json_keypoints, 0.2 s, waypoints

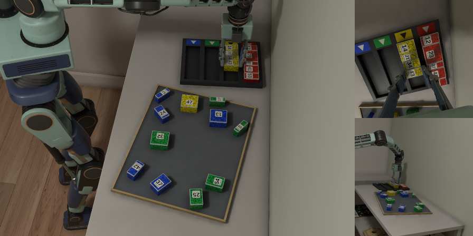R 623 -120 49, 0 0 -100, 95 -30 0, 49. Base. Camera 113 -1249 1288, 17 59 -79, 97 -25 2
{"arm": {"points": [623.6, -119.6, 169.3, 590.5, -109.8, 49.2, 656.4, -130.6, 49.3]}, "base": [0.0, 0.0, 0.000]}

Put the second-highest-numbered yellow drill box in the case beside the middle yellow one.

{"arm": {"points": [623.3, -119.6, 165.2, 593.0, -110.3, 45.2, 653.2, -129.6, 45.2]}, "base": [0.0, 0.1, 0.000]}
